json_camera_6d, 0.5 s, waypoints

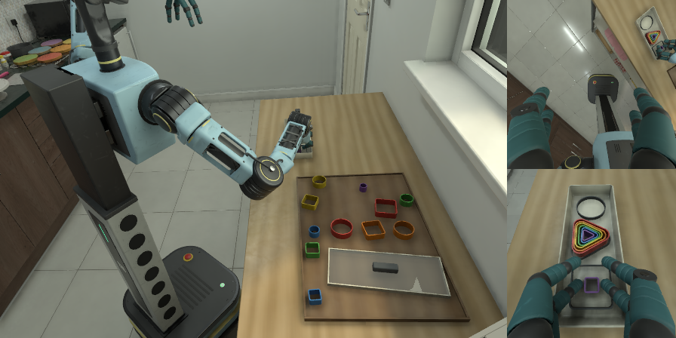R 172 -102 1328, 11 21 97, 99 -4 -11, 27, tips 19 -22 131, 19 22 131, -19 21 130, -19 -21 131. L -250 -539 1241, 10 79 60, 73 35 -59, 112, tips 19 66 131, 19 -66 131, -19 -66 131, -19 66 131. Base. Camera 775, -10 -79 -60
{"right": {"position": [0.172, -0.102, 1.328], "rotation": [-0.020, -0.977, 0.213, 0.993, -0.044, -0.108], "gripper": 0.027, "thumb": [0.019, -0.022, 0.131], "index": [0.019, 0.022, 0.131], "middle": [-0.019, 0.021, 0.130], "ring": [-0.019, -0.021, 0.131]}, "left": {"position": [-0.250, -0.539, 1.241], "rotation": [0.676, -0.499, 0.542, 0.730, 0.353, -0.585], "gripper": 0.112, "thumb": [0.019, 0.066, 0.131], "index": [0.019, -0.066, 0.131], "middle": [-0.019, -0.066, 0.131], "ring": [-0.019, 0.066, 0.131]}, "base": [0.000, 0.000, 0.000]}

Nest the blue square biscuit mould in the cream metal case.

{"right": {"position": [0.171, -0.098, 1.246], "rotation": [0.068, -0.978, 0.199, 0.979, 0.028, -0.200], "gripper": 0.030, "thumb": [0.019, -0.025, 0.131], "index": [0.019, 0.025, 0.131], "middle": [-0.019, 0.025, 0.131], "ring": [-0.019, -0.025, 0.131]}, "left": {"position": [-0.250, -0.538, 1.241], "rotation": [0.676, -0.500, 0.542, 0.730, 0.352, -0.585], "gripper": 0.112, "thumb": [0.019, 0.066, 0.131], "index": [0.019, -0.066, 0.131], "middle": [-0.019, -0.066, 0.131], "ring": [-0.019, 0.066, 0.131]}, "base": [0.000, 0.000, 0.001]}
